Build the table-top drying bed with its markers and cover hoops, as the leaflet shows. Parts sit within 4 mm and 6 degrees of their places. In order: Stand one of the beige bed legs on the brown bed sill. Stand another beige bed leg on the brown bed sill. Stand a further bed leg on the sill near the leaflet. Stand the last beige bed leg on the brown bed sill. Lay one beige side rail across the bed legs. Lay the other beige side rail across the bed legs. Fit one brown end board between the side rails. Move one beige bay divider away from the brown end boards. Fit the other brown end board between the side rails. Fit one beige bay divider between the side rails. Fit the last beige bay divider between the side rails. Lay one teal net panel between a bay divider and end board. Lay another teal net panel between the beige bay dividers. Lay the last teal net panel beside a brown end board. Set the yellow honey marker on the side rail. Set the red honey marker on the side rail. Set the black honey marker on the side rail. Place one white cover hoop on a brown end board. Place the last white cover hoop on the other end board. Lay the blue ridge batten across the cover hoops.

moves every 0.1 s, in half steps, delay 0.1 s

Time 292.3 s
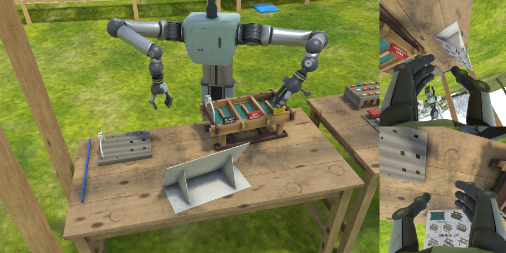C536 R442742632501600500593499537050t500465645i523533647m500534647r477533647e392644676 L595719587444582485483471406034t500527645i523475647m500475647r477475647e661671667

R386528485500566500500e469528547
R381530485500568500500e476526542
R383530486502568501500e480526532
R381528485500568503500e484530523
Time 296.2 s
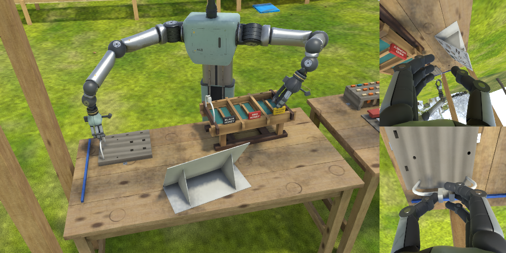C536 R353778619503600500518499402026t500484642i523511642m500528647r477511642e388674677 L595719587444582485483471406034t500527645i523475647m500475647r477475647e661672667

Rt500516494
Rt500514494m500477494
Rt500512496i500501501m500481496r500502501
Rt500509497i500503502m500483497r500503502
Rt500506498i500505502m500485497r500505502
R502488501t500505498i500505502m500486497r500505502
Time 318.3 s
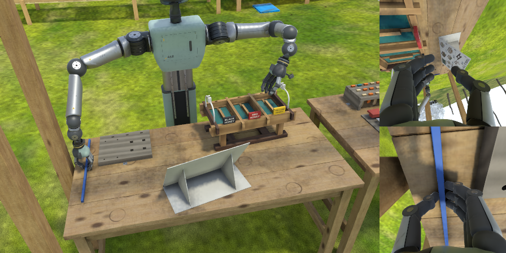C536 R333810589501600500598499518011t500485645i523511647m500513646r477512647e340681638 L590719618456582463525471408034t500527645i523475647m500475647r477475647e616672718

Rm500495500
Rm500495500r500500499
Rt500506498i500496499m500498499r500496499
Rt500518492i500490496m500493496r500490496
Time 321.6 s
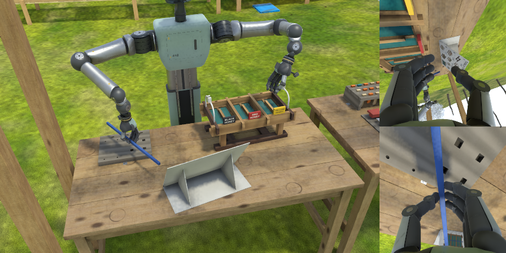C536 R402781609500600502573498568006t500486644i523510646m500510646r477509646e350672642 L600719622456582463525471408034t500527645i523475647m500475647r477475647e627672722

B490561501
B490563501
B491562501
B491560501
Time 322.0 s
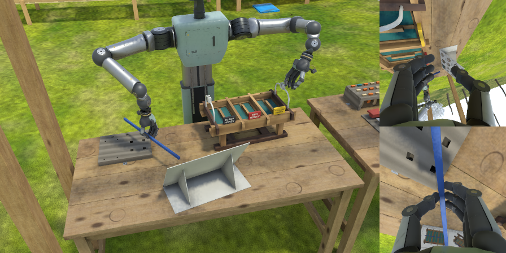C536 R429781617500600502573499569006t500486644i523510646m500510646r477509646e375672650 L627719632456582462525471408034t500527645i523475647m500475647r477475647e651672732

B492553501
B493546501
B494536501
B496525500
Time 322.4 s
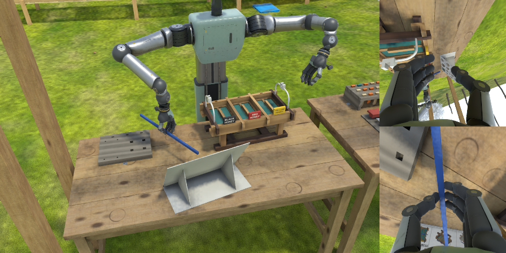C536 R452781625499600502573499569006t500486644i523510646m500510646r477509646e398672658 L650719640456581462526471408034t500527645i523475647m500475647r477475647e674672740

B498512500
hold
hold
hold
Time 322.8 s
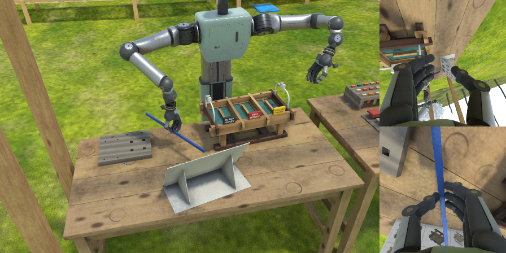C536 R458781627499600502573499569006t500486644i523510646m500510646r477509646e405672660 L656719642456582462526471408034t500527645i523475647m500475647r477475647e681671742

hold
hold
hold
hold
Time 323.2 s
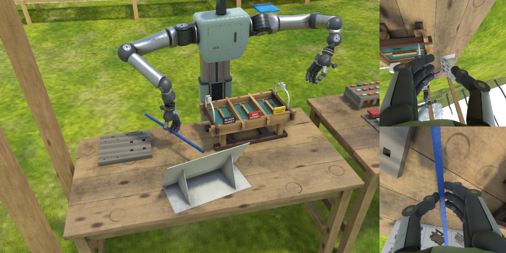C536 R458781627500600502573499569006t500486644i523510646m500510646r477509646e404672660 L655719642456582462526471408034t500527645i523475647m500475647r477475647e680672742

hold
R497496500i500484492r500482491
R499478502
R500456503
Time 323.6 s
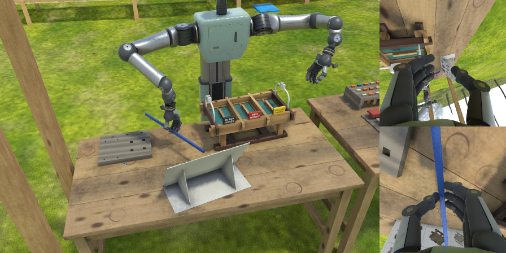C536 R458781627500600502573499569006t500486644i523510646m500510646r477509646e405672660 L656719642456582462526471408034t500527645i523475647m500475647r477475647e681672742

R504428505
R509404504500498500500
R524388507500492500500
R541386512502488501500e511458481
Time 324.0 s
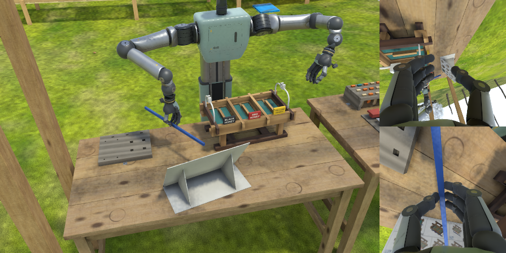C536 R459766627500600502572499569006t500486644i523510646m500510646r477509646e402669664 L656719642456582462526471408034t500527645i523475647m500475647r477475647e681672742

R561394518502484501500e525436461
R578404521502478501500e544416445
R595420525502474501500e566396434
R604434529503472500500e582390436
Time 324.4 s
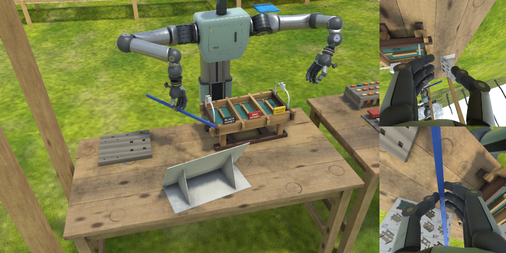C536 R472743631500600502563499578006t500486644i523510646m500510646r477509646e407656657 L656719642456582462526471408034t500527645i523475647m500475647r477475647e681671742

R607442532503470500500t500526486m500484492e593406438
R612446532501468498500e602422442
R613450533501468498500e606434447
R612450532502470497500e605444459
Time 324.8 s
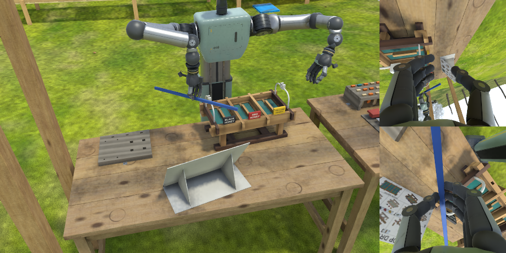C536 R495730637499600502544499590006t500486644i523509646m500509646r477509646e427635644 L656719642456582462526471408034t500527645i523475647m500475647r477475647e681672742

R613448531502470497500e608446468
R613450531501470498500e611450475
R613450533501468498500e611454485
R610450531504468498500e604460495
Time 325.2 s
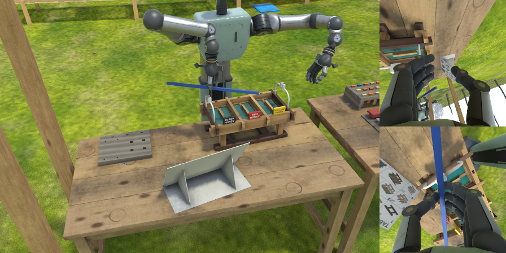C536 R520719643499600503523498597006t500486644i523509646m500509646r477509646e451623637 L656719642456582462526471408034t500527645i523475647m500475647r477475647e681672742

R610448531502468497500e604464502
R612450532502470497500e606466509
R613464533501470498500e613476513
R613484531501468498500e614488515
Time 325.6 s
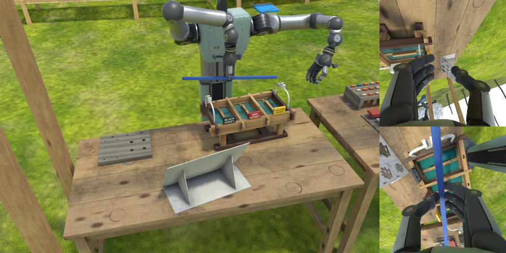C536 R545709650498600504499496600006t500486644i523509646m500509646r477509646e474614637 L656719642456582462526471408034t500527645i523475647m500475647r477475647e681671742

R596526526501472498500e604510505
R571564521501480498500e589532492
R538584512500488497500e566544483
R514582505500494497500e542546478
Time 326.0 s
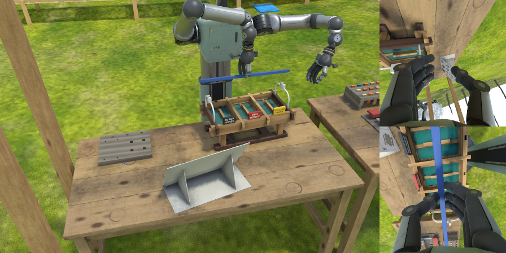C536 R566713656498600505479495598006t500486644i523509646m500509646r477509646e497615639 L656719642456582462526471408034t500527645i523475647m500475647r477475647e681672742

R499562502e525536481
R496538502e515522489
R496518502
R498504503
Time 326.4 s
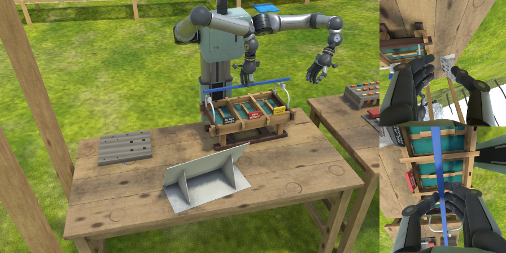C536 R569727656498600505476495597006t500486644i523509646m500509646r477509646e504623635 L656719642456582462526471408034t500527645i523475647m500475647r477475647e681671742

hold
hold
hold
hold
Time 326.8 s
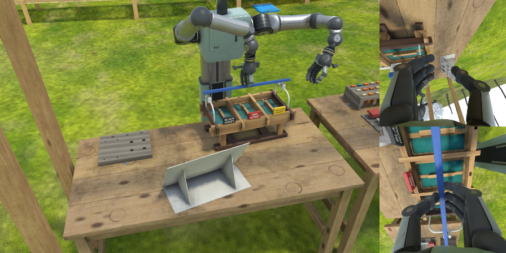C536 R569728657499600505476495597006t500486644i523509646m500509646r477509646e504623635 L656719642456582462526471408034t500527645i523475647m500475647r477475647e681671742

hold
R496498502
R494498501
hold
hold
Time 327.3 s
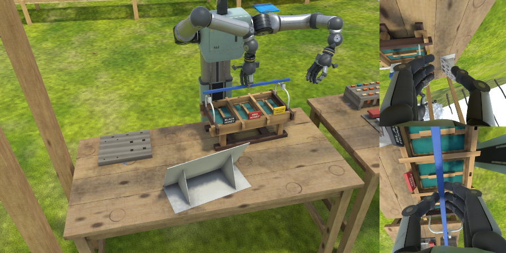C536 R568728656499600505477495597006t500486644i523509646m500509646r477509646e503623635 L656719642456582462526471408034t500527645i523475647m500475647r477475647e681671742

hold
R497508505501500498500
R495518507502498497500
R497520505
R498516503
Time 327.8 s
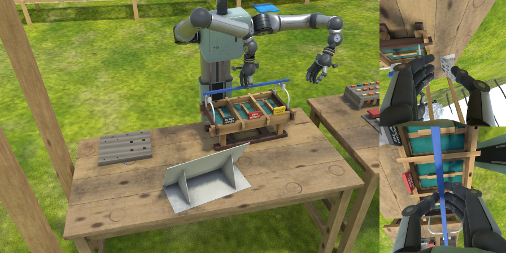C536 R568730657500600506476494597006t500486644i523509646m500509646r477509646e503625634 L656719642456582462526471408034t500527645i523475647m500475647r477475647e681671742

R497510505
R497506508t500526487r500481491
R497504505
R498502503
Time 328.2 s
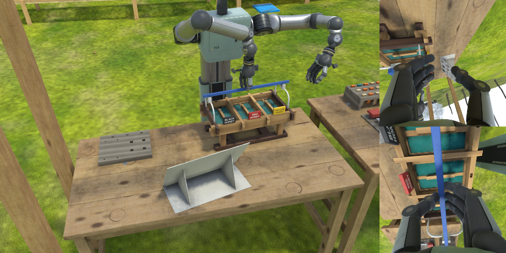C536 R568733657500600506476494597006t500486644i523509646m500509646r477509646e504626633 L656719642456582462526471408034t500527645i523475647m500475647r477475647e681671742

R497500500
R498500496
R499500494
R498500496
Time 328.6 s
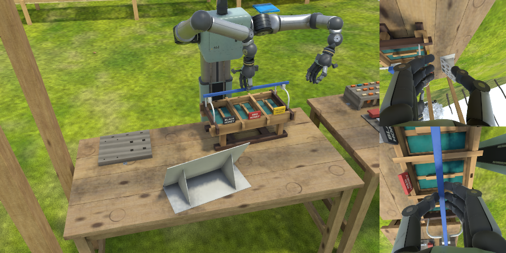C536 R568733657500600506476494597006t500486644i523509646m500509646r477509646e504627633 L656719642456582462526471408034t500527645i523475647m500475647r477475647e681671742

R497500500
R497500505500500500500
R497502508
R497500508
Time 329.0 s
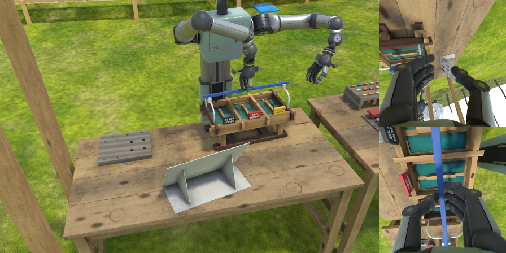C536 R568734657500600506476494597006t500486644i523509646m500509646r477509646e504627633 L656719642456582462526471408034t500527645i523475647m500475647r477475647e681671742

R497500505
R497500500
R498500496
R498500496
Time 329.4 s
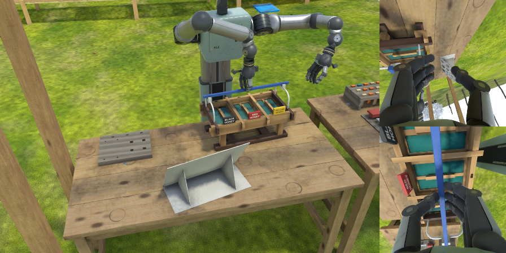C536 R568734657500600506475494597006t500486644i523509646m500509646r477509646e505627633 L656719642456582462526471408034t500527645i523475647m500475647r477475647e681671742

R497502500
R498504503
hold
hold
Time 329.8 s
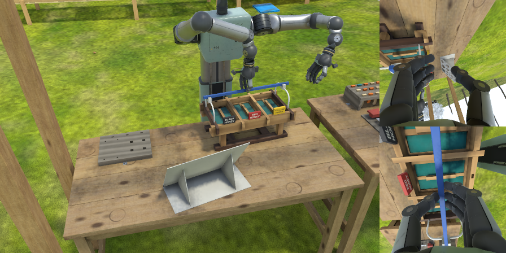C536 R568735657500600506475494597006t500486644i523509646m500509646r477509646e505628632 L656719642456582462526471408034t500527645i523475647m500475647r477475647e681671742

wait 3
R496506502
R496514502
R496512502
Ri500485493m500485493r500481490
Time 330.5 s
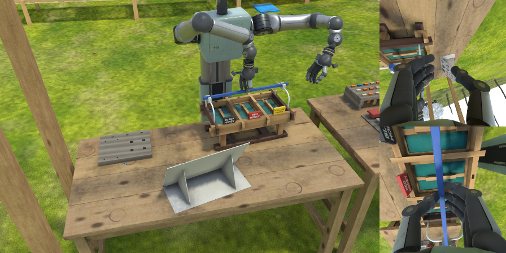C536 R568737657500600506475494597006t500486644i523509646m500509646r477509646e505629632 L656719642456582462526471408034t500527645i523475647m500475647r477475647e681671742

R497502500
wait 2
Rt500520491i500488495m500489495r500485493
R497500500t500507498i500496499m500496499r500495498
Rt500499500i500501500m500501500r500501500
hold
Rt500499500
Ri500501500m500501500r500500499
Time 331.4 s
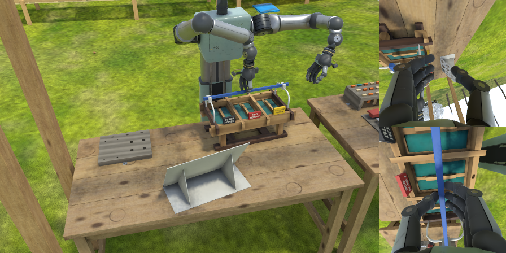C536 R568737657500600506475494597009t500484645i523511647m500511646r477511646e505629632 L656719642456582462526471408034t500527645i523475647m500475647r477475647e681671742

R496498502t500497500i500503500m500503500r500503500
R496484502t500496500i500504500m500504500r500504500
R496468502t500499499i500500499m500500499r500501500
R493452503t500497500i500505500m500504500r500505500
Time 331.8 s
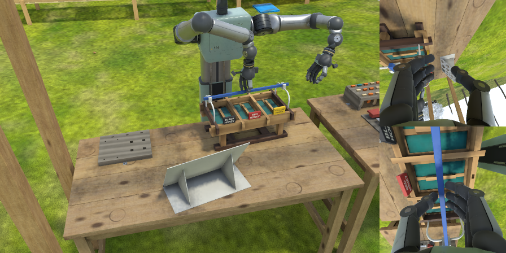C536 R568735657500600506476494597015t500481645i523514646m500514646r477513646e505629632 L656719642456582462526471408034t500527645i523475647m500475647r477475647e681671742

R484442501t500494500i500508500m500508500r500508500e474464513
R466432496t500490500i500512500m500512501r500512500e451456514
R447426492t500488500i500512500m500513501r500512500e433458512
R443430491t500487500i500512500m500513500r500512500e430464512
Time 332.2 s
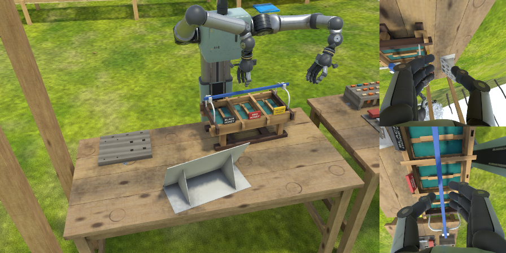C536 R563722656500600506475495597029t500475645i523522646m500522646r477522646e498621635 L656719642456582462526471408034t500527645i523475647m500475647r477475647e681672742

R450442494502500501500t500491500i500509500m500509500r500509500e439470513
R463458496502500501500t500496500e458480512
R480474498e477488505
R490488500
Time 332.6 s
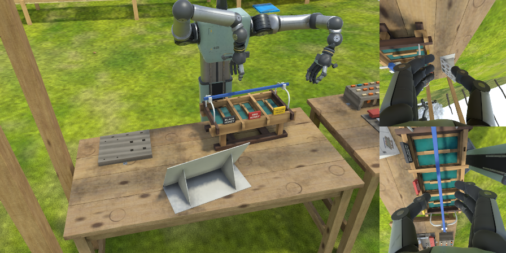C536 R554711654500600506475494597049t500466645i523532646m500532646r477532646e484614637 L656719642456582462526471408034t500527645i523475647m500475647r477475647e681672742

R496496502
hold
hold
hold
